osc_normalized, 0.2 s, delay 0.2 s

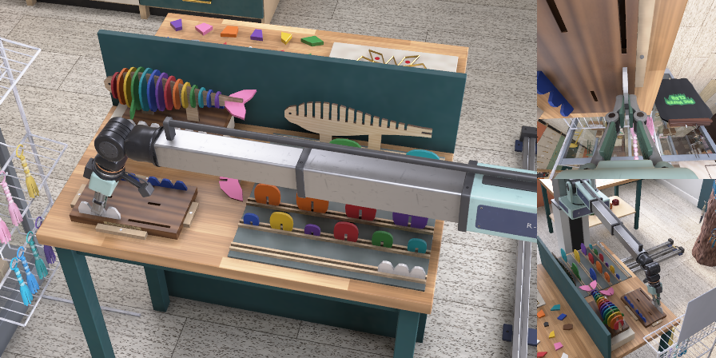R 1149 -72 49, 35 1 -94, 0 100 1, 5. Base. Camera 416 1062 1384, 20 -68 -70, -97 -25 -4

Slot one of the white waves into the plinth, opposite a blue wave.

[0.002, -0.001, -0.023, 0.000, 0.012, 0.000, 1.00, 0.000, 0.000, 0.000]
